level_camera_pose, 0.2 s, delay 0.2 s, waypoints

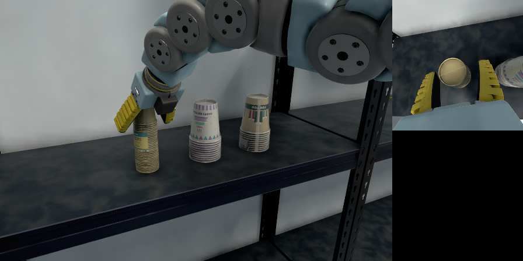R -109 210 612, -36 76 54, 83 0 56, 78. Camera 316, 0 35 94, 100 0 0
R473553403464576554583500556078

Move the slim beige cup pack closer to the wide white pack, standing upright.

R474541400464576554583500556078
